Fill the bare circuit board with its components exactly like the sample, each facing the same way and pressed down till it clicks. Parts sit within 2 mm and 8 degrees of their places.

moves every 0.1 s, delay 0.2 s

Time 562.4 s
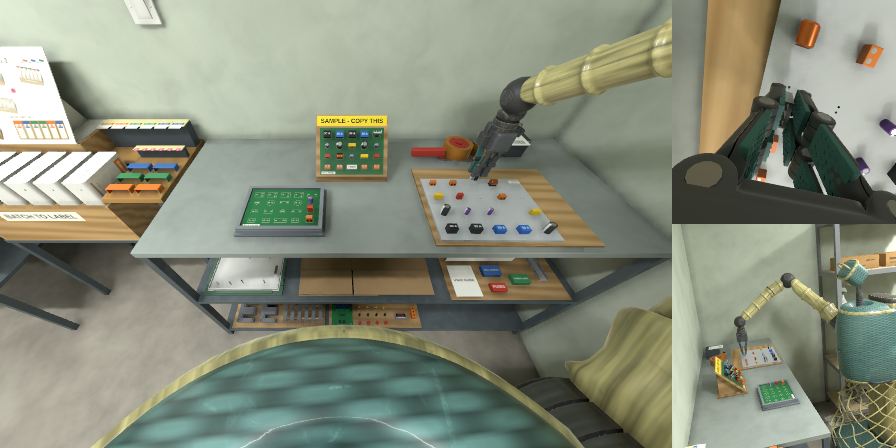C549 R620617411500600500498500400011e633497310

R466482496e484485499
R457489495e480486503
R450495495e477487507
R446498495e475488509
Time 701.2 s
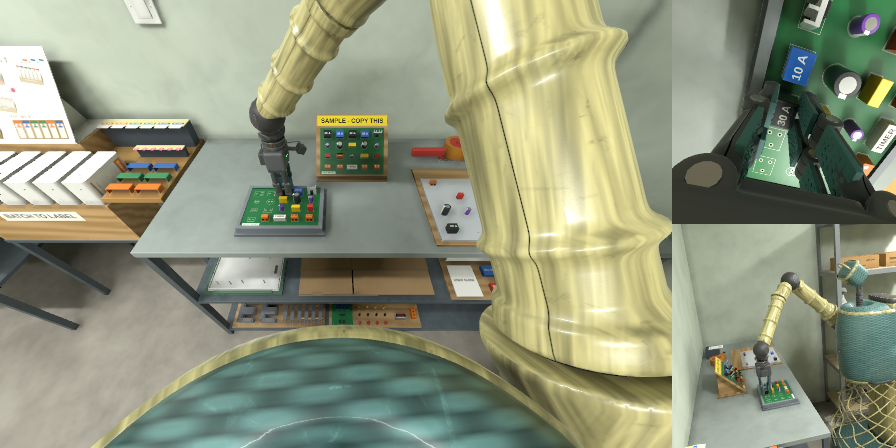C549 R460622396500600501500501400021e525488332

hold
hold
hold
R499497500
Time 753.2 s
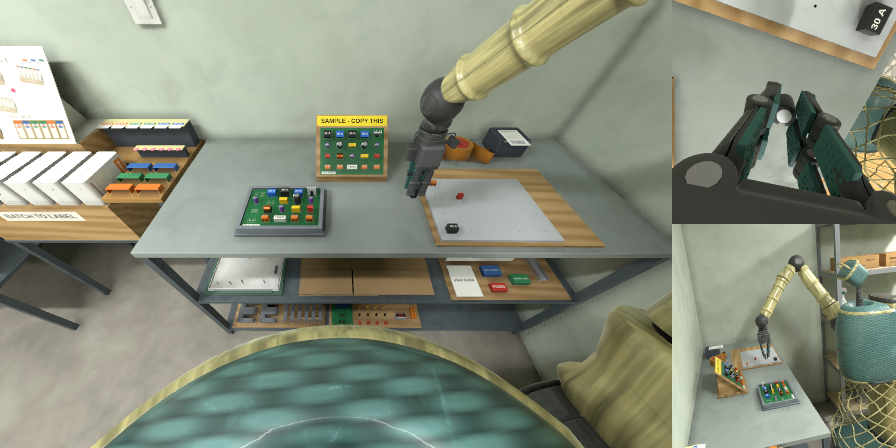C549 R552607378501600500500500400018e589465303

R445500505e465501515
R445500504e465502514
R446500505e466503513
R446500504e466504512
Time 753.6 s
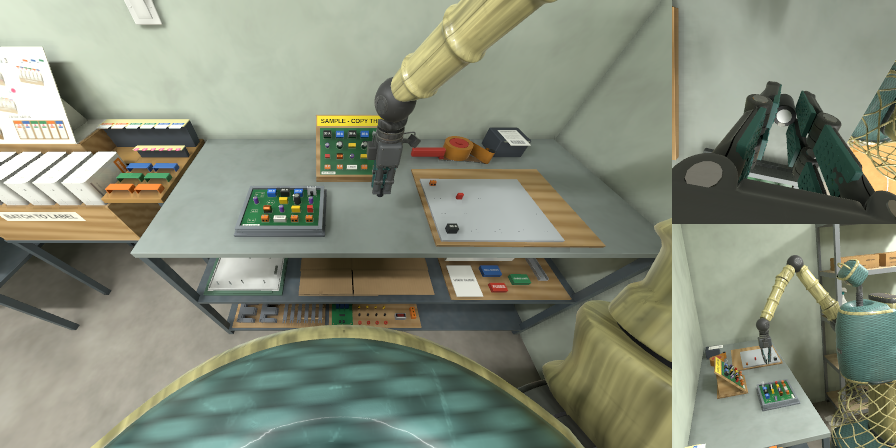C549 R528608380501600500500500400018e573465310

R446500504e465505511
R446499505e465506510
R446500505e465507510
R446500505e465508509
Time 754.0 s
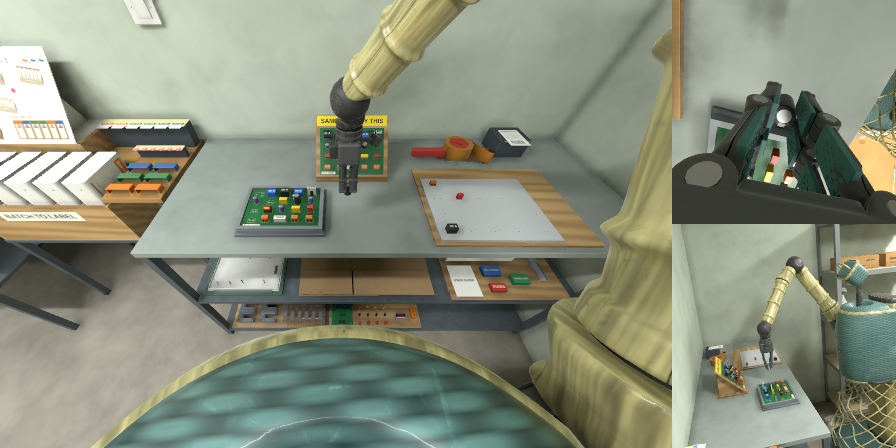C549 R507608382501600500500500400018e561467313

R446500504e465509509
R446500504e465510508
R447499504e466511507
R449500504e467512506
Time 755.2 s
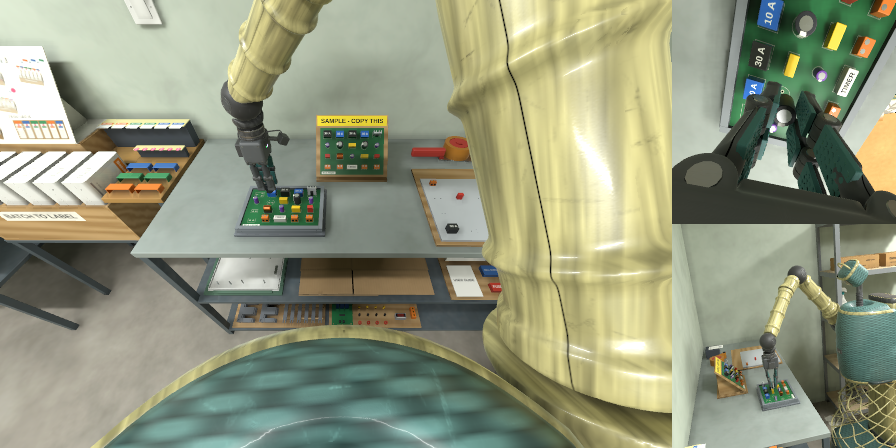C549 R449610387500600500499500400018e519480322

R500503500
R500502500
R500501500
R501500500
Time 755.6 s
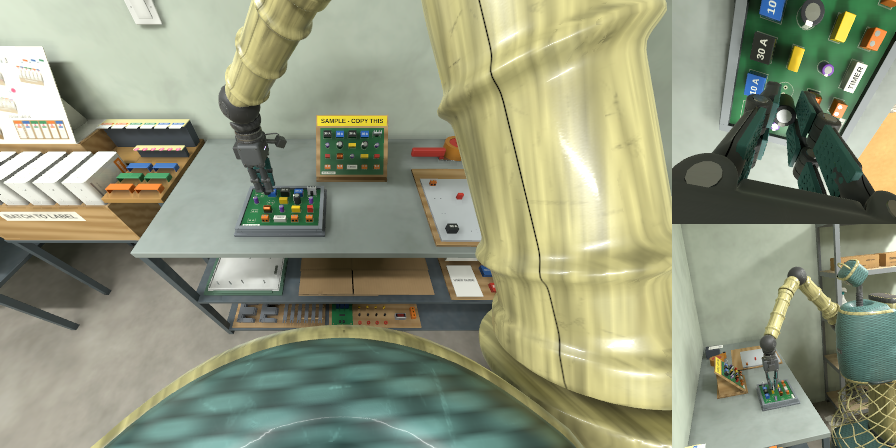C549 R449611387500600500499500400018e517481323

hold
hold
hold
hold
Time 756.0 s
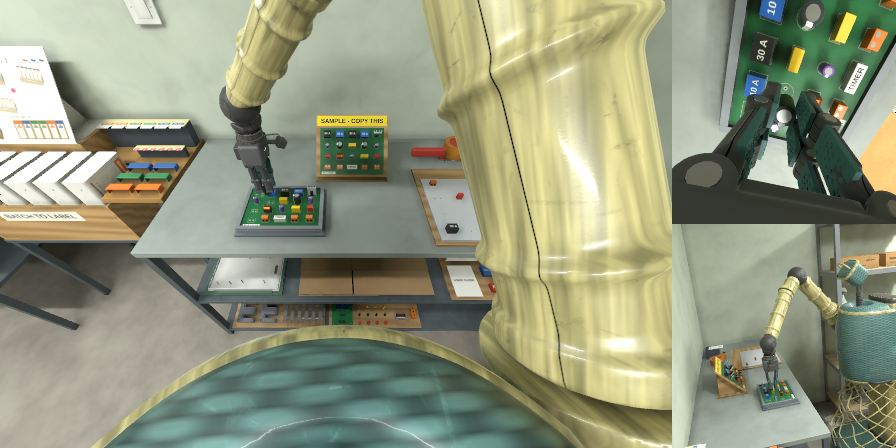C549 R449612387500600500499500400018e518481323

hold
R500505499
R500511499
R499515499
R499514500e498507507
R500511500
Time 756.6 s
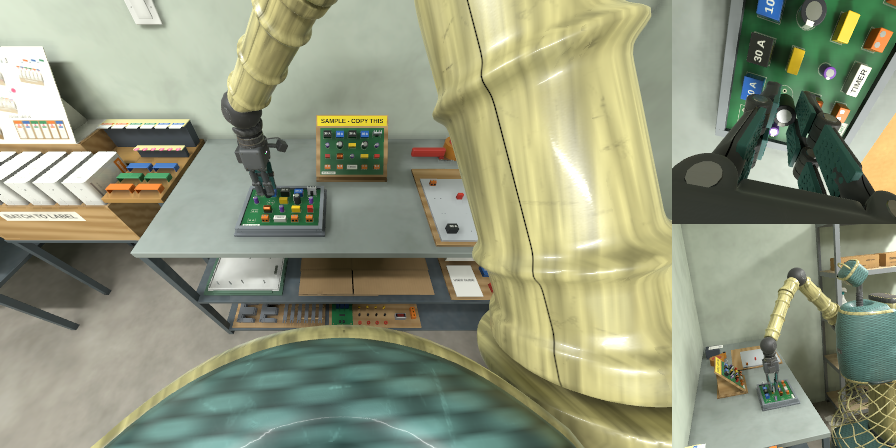C549 R449615387500600500499500400018e517482323

R500508500
R499506499
R499505499
hold
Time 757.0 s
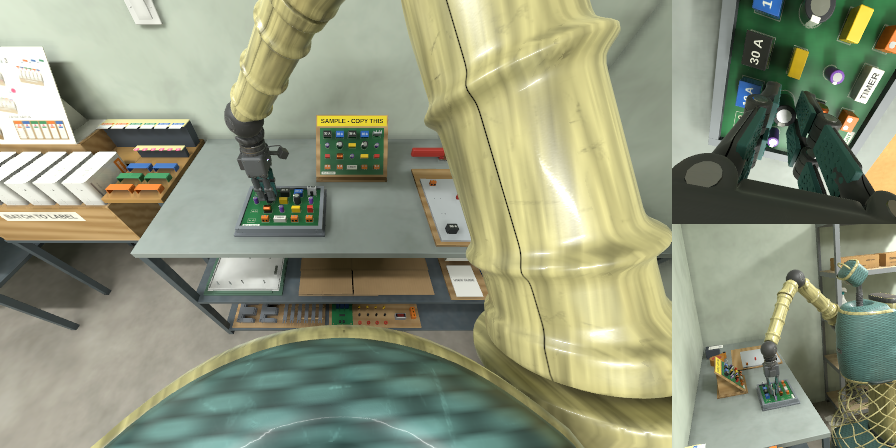C549 R449620387500600500500500400018e515485326

hold
R500499500
hold
R500500500
R500503500
R500507500
R500510500
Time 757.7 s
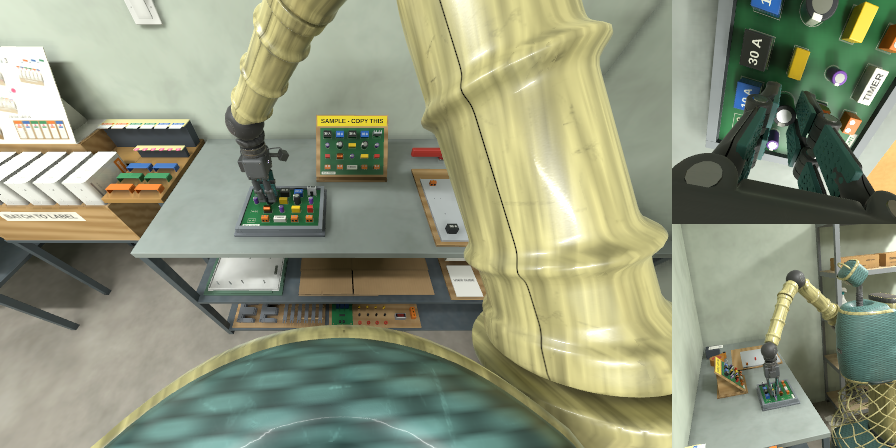C549 R449621387500600500499500400018e515485326

R500512500
hold
R499510500
R499506500
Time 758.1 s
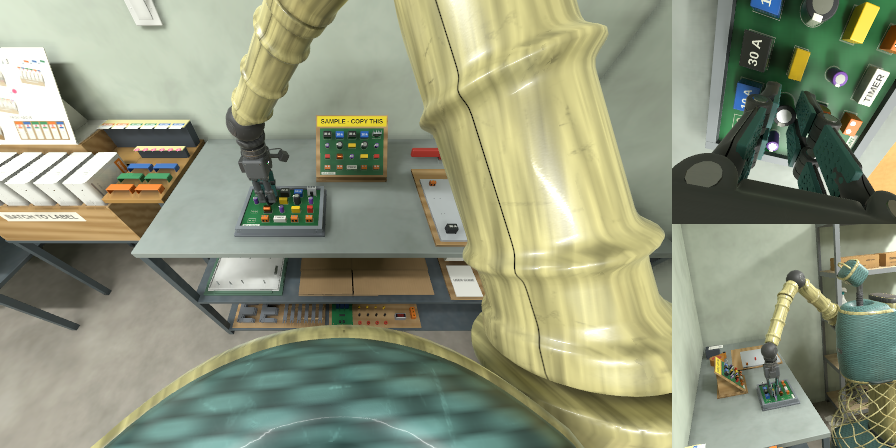C549 R448622387500600500499500400018e514486327

R499501500
R499498500
R499495500
hold
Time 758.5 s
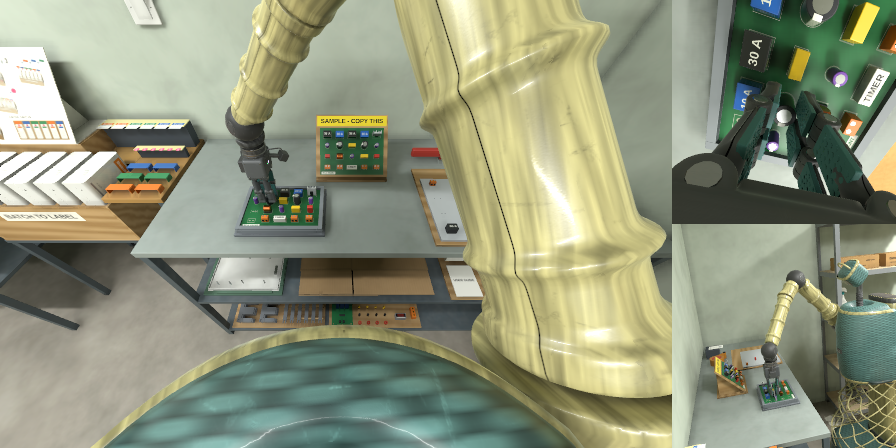C549 R449621387500600500499500400018e514485326

hold
hold
R500500500
R500501500500500501510
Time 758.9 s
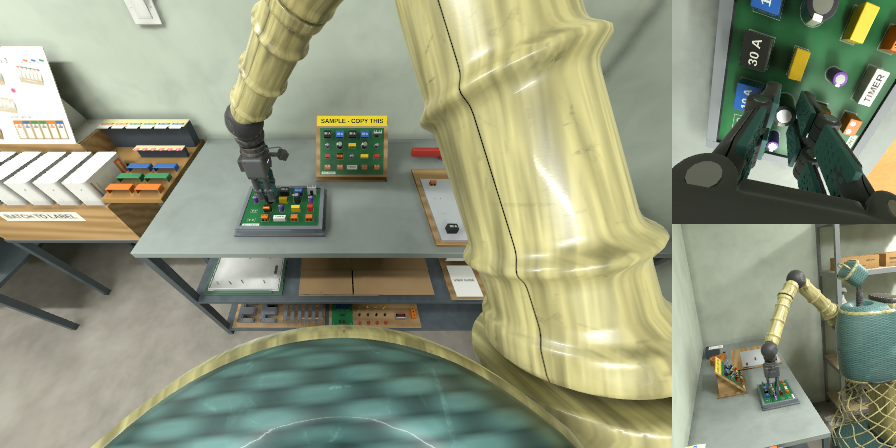C549 R449621387501600500499500400018e514485325

R499501500500500500507
hold
R500500500
hold
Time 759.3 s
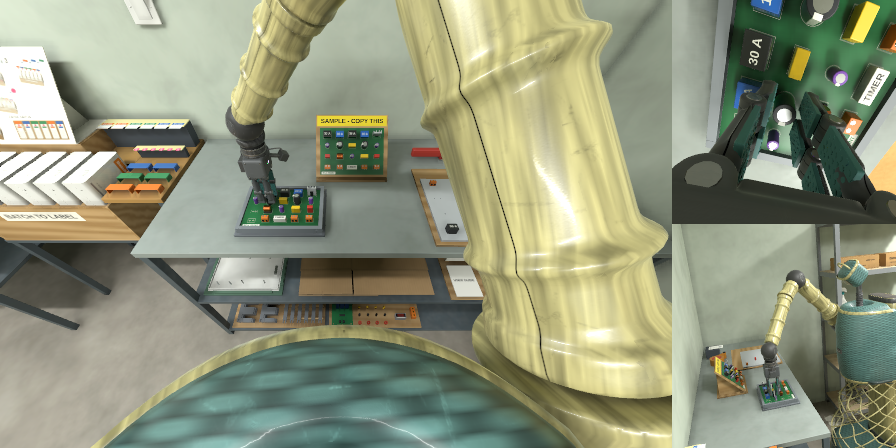C549 R448621387500600500499500400026e514485326

R501497500
R500494500
R500491500e506497499
R501488500
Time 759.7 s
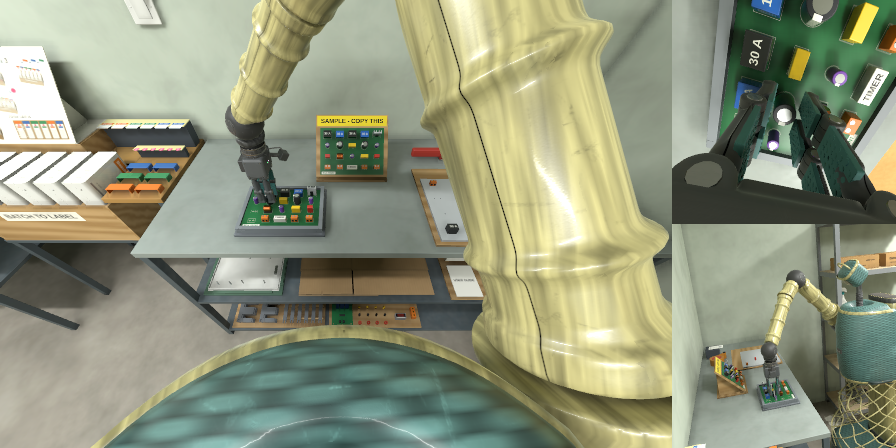C549 R449620387500600500499500400026e515485325

R504486501
R508486501500500500505
R515487502
R523489504
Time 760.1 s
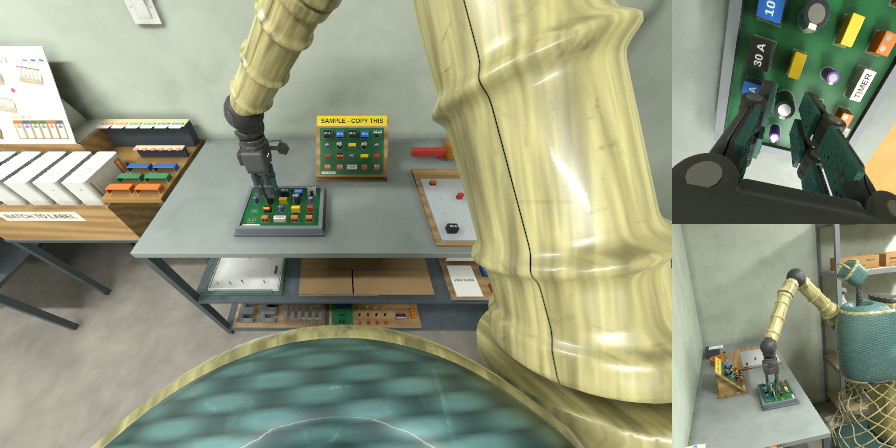C549 R450615387500600500499500400026e517483324

R533493506e526492502
R540497507e530493503
R547499509e532493502
R550499509e534493502
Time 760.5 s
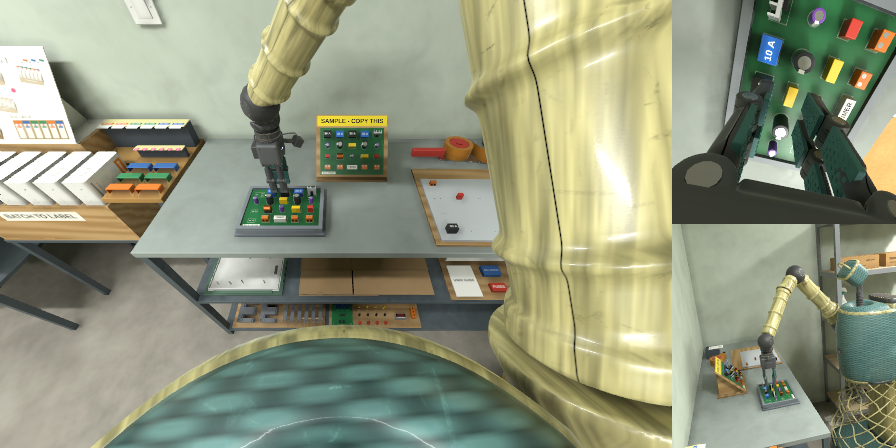C549 R464612390500600500499500400031e529478324

R552498509e535494501
R552499509e534495500
R551499509e534497500
R552499509e534497500
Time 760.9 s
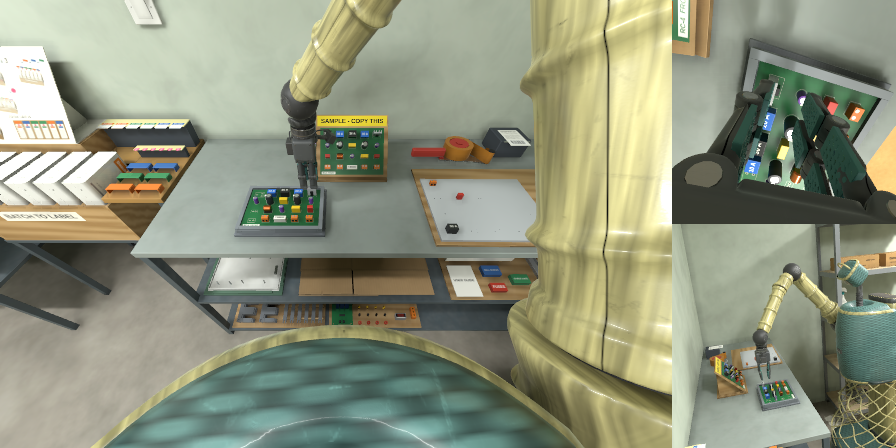C549 R487611394499600500500500400031e544475324

R552499509e534498499
R551499508e534499499
R551499509e533500498
R551499509e533501497
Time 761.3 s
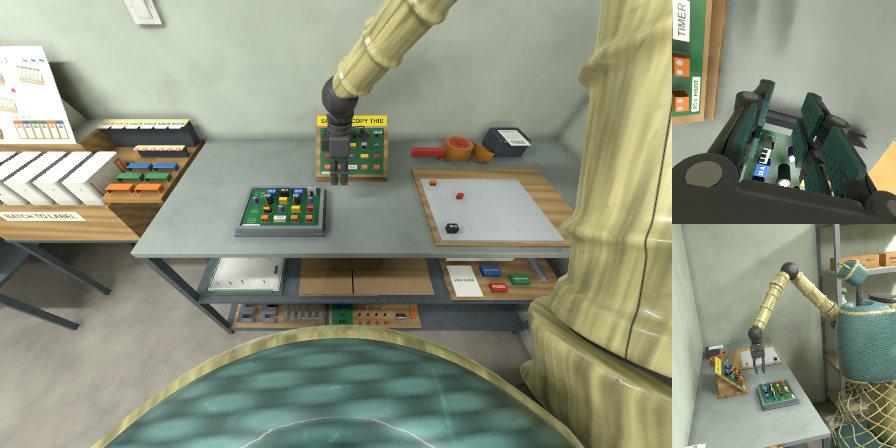C549 R507612397499600500500500400031e556475324

R551499509e533502497
R551499509e532502497
R551499509500501499500e532503496
R551499509e532504496
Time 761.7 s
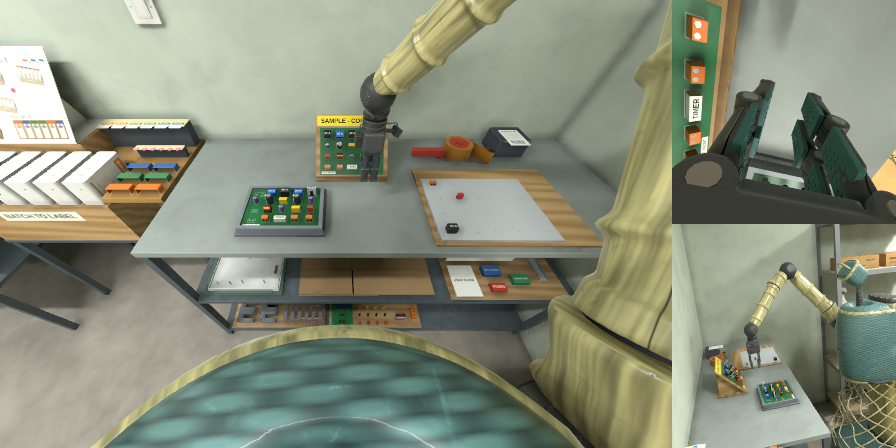C549 R533612401499600500500500400031e576475323

R551499509e531505495
R551499509e531506495
R550499509e530507494
R549499509e528507495
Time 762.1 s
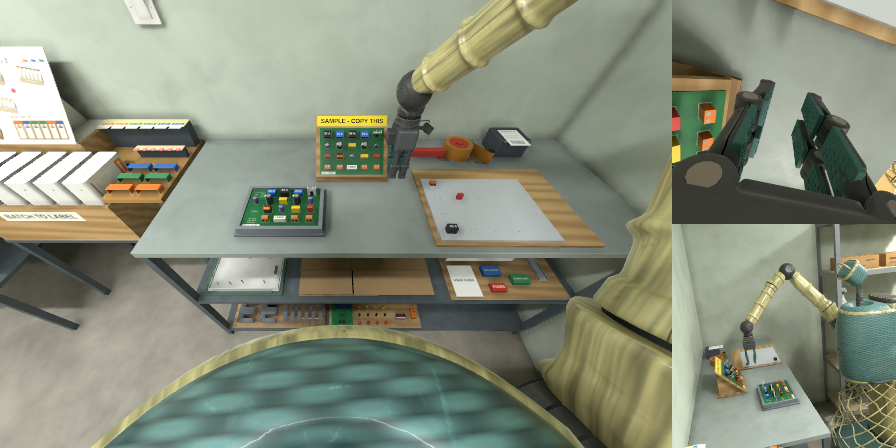C549 R555612405500600500499500400031e591478320

R545499508e525507495
R540500507e522507496
R533504505e518508498
R527506504
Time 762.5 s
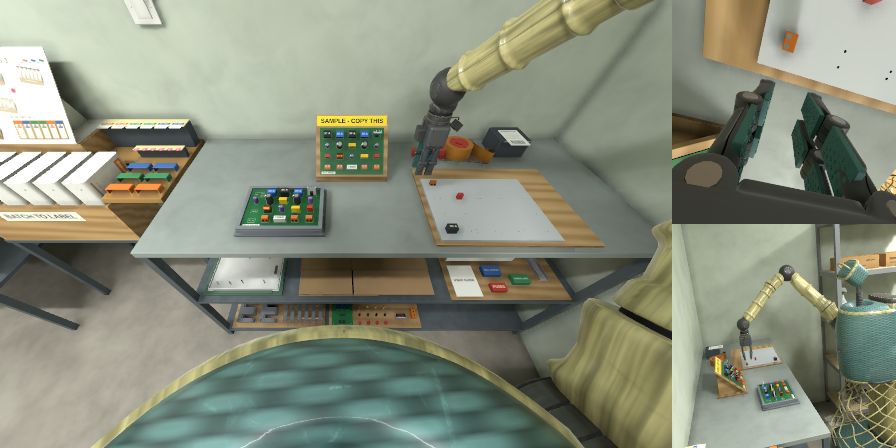C549 R576612409500600500499500400031e603481318

R519509503
R512511502
R506511502
R503509501
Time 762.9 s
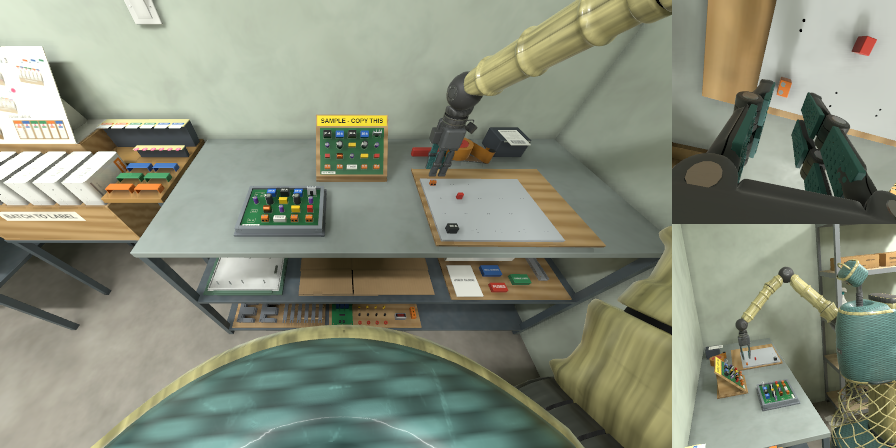C549 R584615410500600500499500400031e608484318

R501507500
R499504499
R498502500
hold
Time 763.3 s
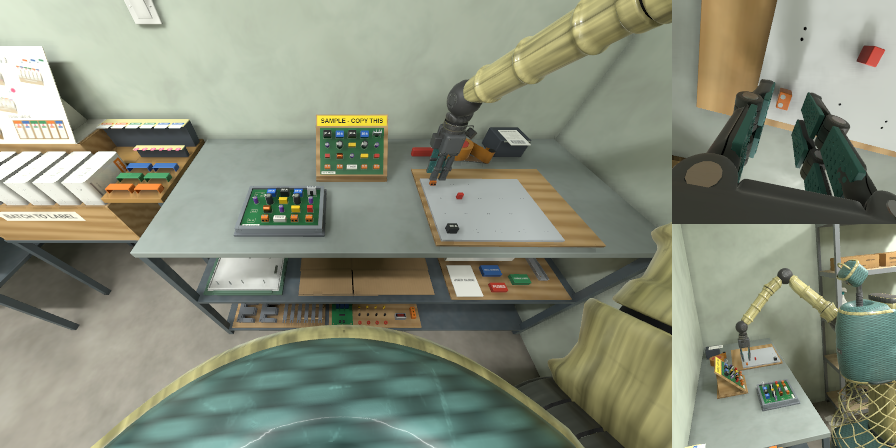C549 R586620410500600500499500400031e608486321

hold
hold
R501504500500500500494
R502510500
R501513500e503507506
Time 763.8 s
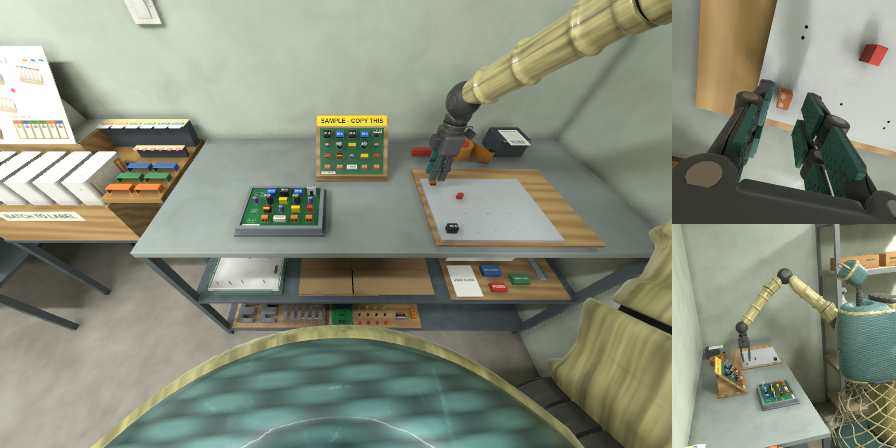C549 R586620411500600500499500400031e607486321

R501513500
R500509500
R499505500
R500502499
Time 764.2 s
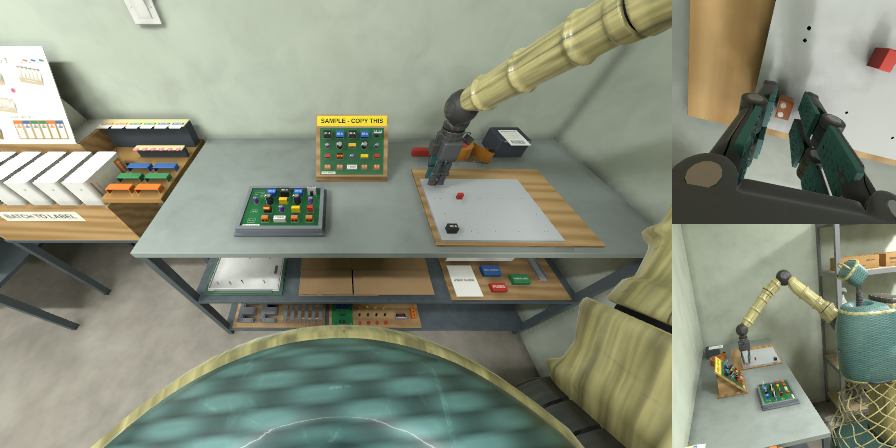C549 R586625411500600500499500400025e608489323

hold
R499499500
R499499500500500500476
hold
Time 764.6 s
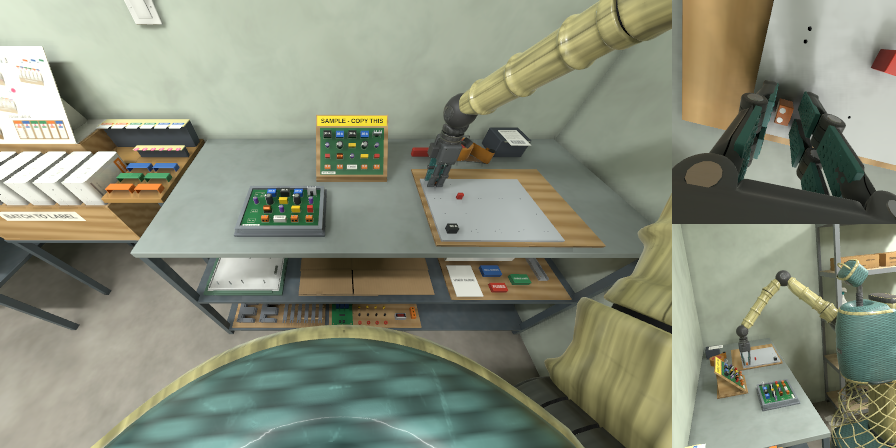C549 R587627411500600500499500400025e608489324

hold
hold
hold
hold
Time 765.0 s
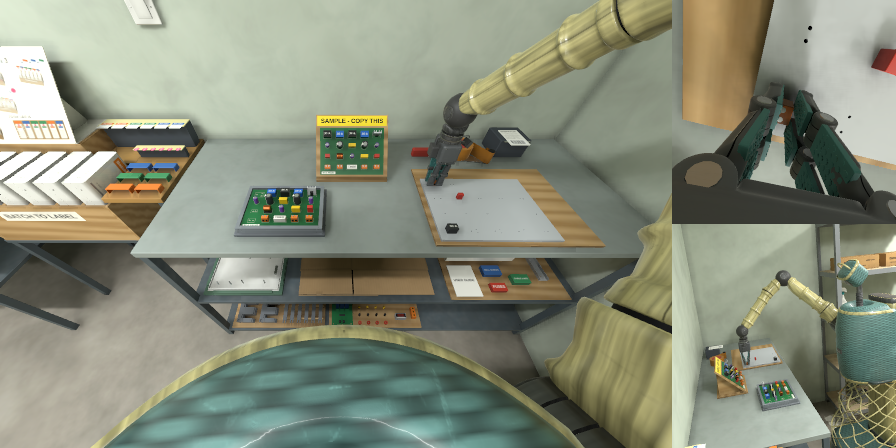C549 R586627411500600500499500400013e608489324

R500495500
R500490500
R499484499
R496480499
R490477498e498490491
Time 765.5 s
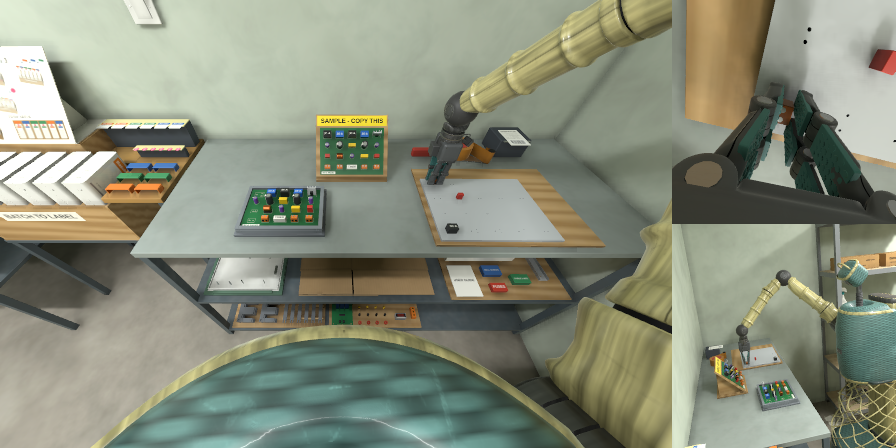C549 R586624411500600500499500400013e608488322

R484477496e496489490
R477479493e490487491
R469483490e484486494
R461489488e478486497
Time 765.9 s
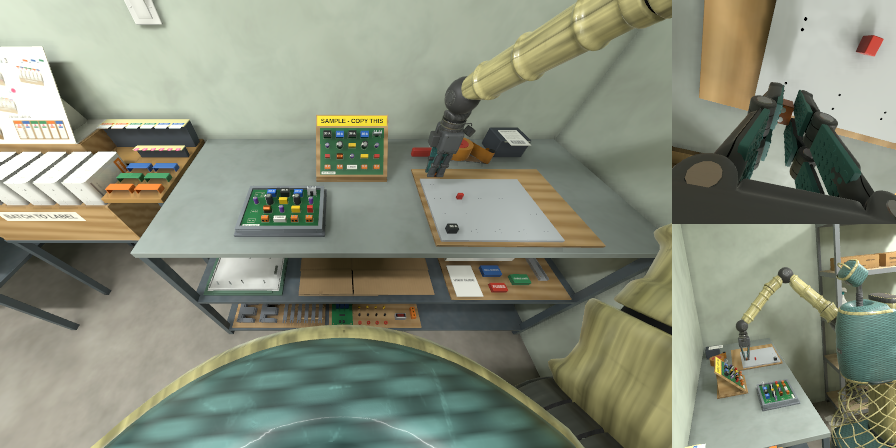C549 R581615409500600500499500400013e605482318

R454495487e474488500
R451498486e472490502
R451499485e472491502
R450499486e471492502
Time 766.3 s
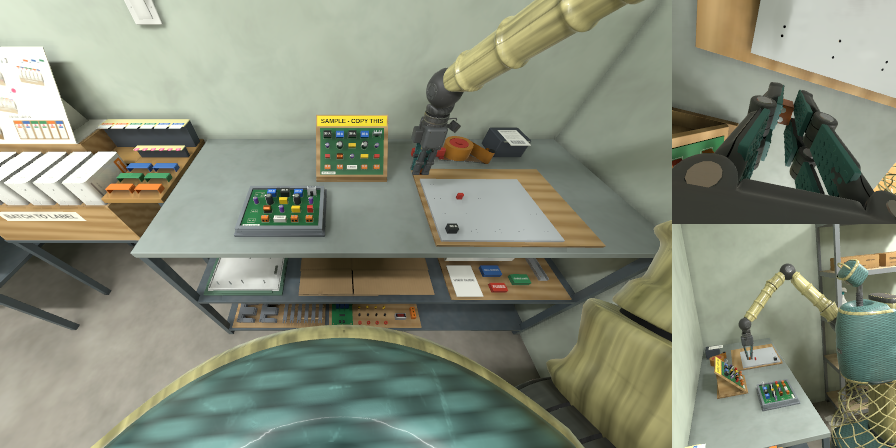C549 R563611404501600500499500400013e594477318

R450500486e470493502
R449500486e469493502
R449499485e469494502
R450499485e469495501
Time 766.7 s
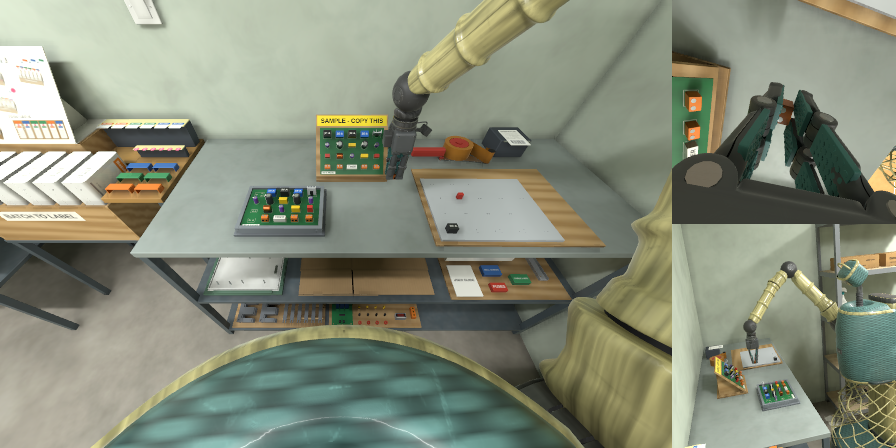C549 R541611398501600500499500400013e579473319

R451500485e469496501
R451500486e468497501
R450499486e468497500
R450499485e468498500
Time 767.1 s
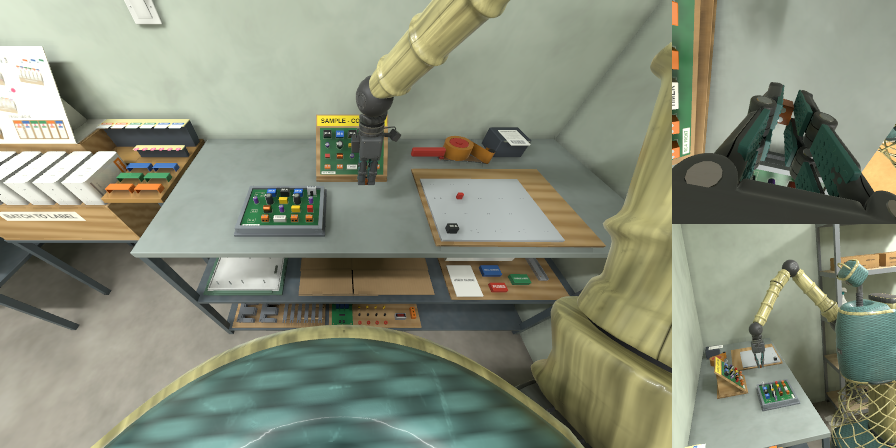C549 R519611391501600500499500400013e564471319

R450500485e468499499
R450500486e468501499
R451500486
R451500485
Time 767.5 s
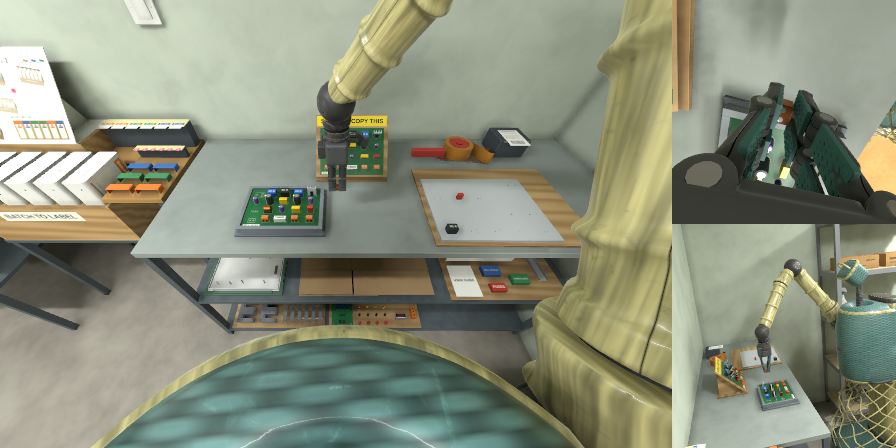C549 R497611385501600500499500400013e549470318

R450500485e468503497
R450499485500499501500e470504498
R451500486e469504497
R452500486e468505496
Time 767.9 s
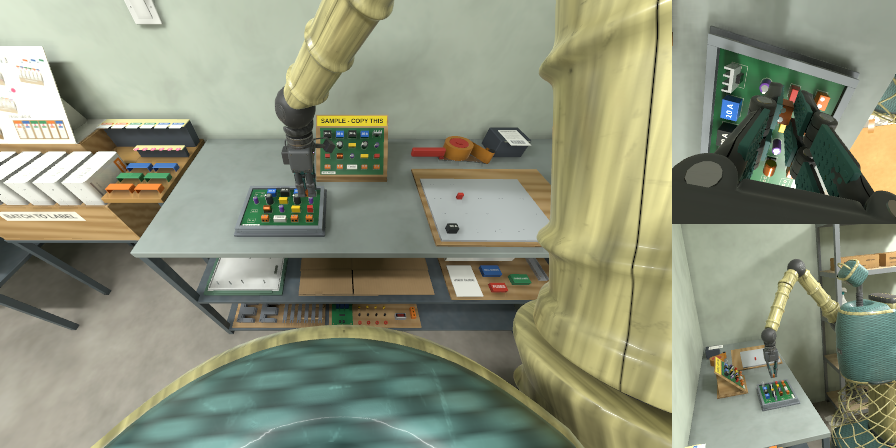C549 R478611380501600500499500400013e537471317

R453500486e469506496
R456499487e472506496
R461501488e476507497
R467502490e485509503
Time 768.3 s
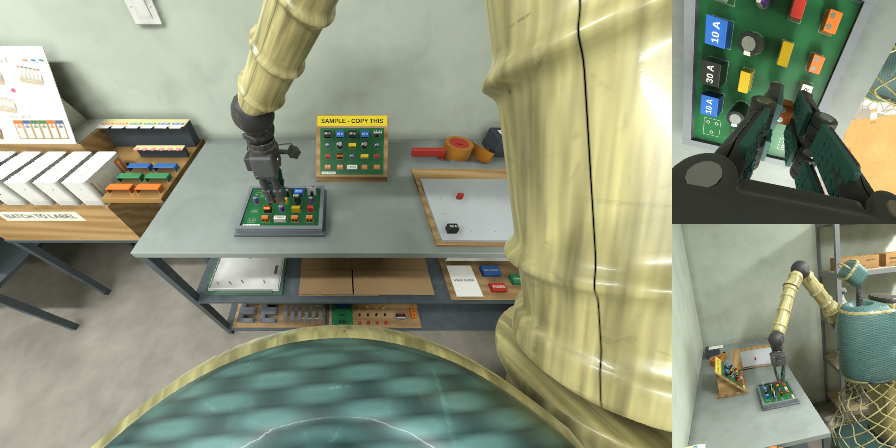C549 R454611373500600500499500400013e519474315

R474503492e493510509
R482504495e495508508
R487505496e494506504
R493505498e497505505
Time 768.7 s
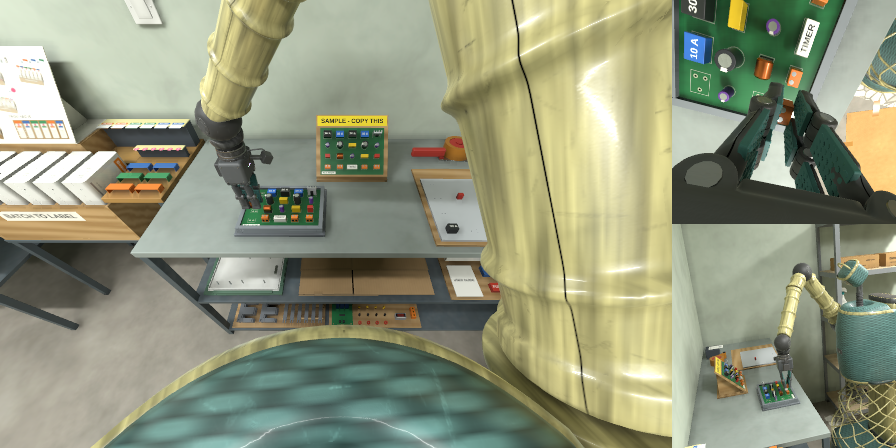C549 R440612369500600500499500400013e514477316

R497504499e502504506
R499503500e502503505
R500502500e500502503
R500501499e500501501
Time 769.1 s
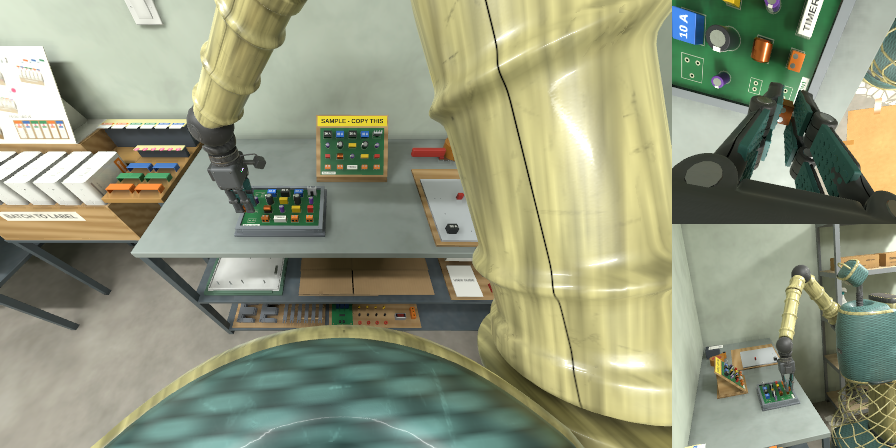C549 R438614368500600500499500400013e513479318

R501500500
hold
R500499500
hold
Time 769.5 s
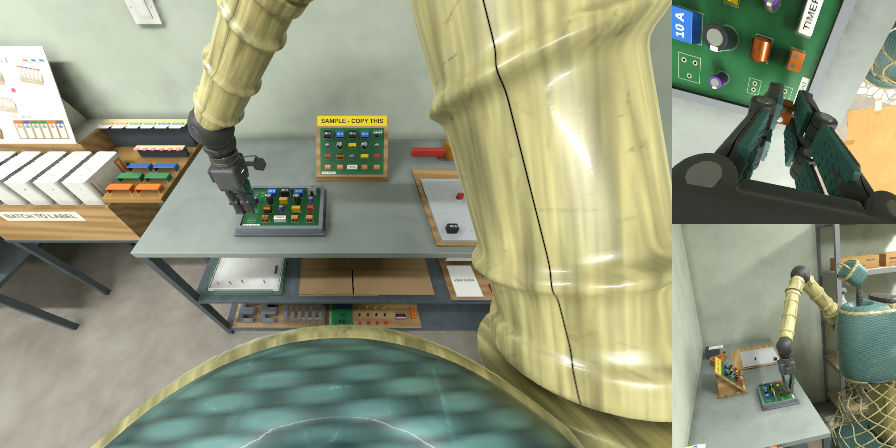C549 R438615368500600500499500400013e514479319

hold
hold
R500505500
R500511499
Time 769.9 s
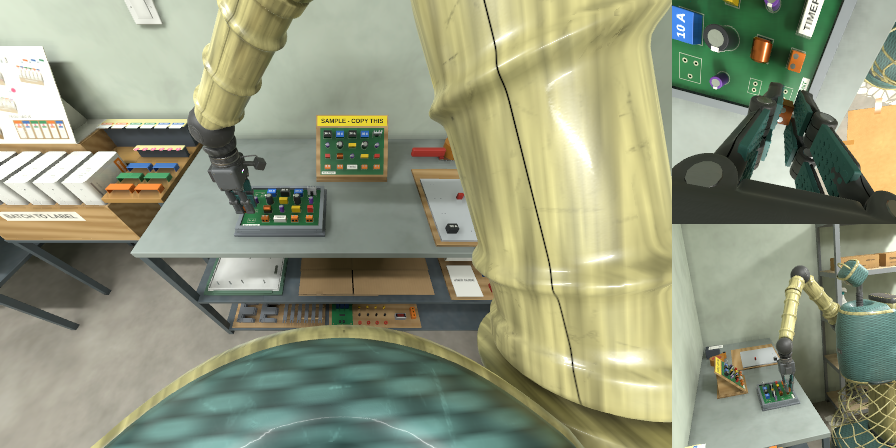C549 R438615368500600500499500400013e513479319

R500514499
R500513500e500508509
R500511500e502508510
R500509500e499505505
